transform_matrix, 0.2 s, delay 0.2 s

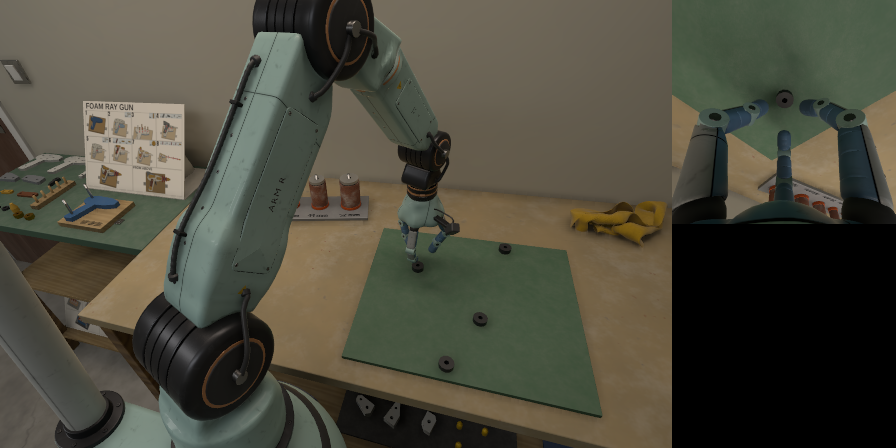R 439 -190 77, 0 -1 -100, -32 95 -1, 41, tips 0 -29 147, 25 15 147, -25 15 147. Base. Camera -204 -253 664, 73 29 -62, 30 -95 -9
matrix: -0.947 -0.321 0.003 0.439 -0.321 0.947 -0.007 -0.190 -0.001 -0.008 -1.000 0.077; gripper: 0.041; thumb: 0.000 -0.029 0.147; index: 0.025 0.015 0.147; middle: -0.025 0.015 0.147
base: 0.000 0.000 0.000

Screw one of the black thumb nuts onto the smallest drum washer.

matrix: -0.947 -0.320 0.003 0.439 -0.320 0.947 -0.008 -0.190 0.000 -0.008 -1.000 0.058; gripper: 0.042
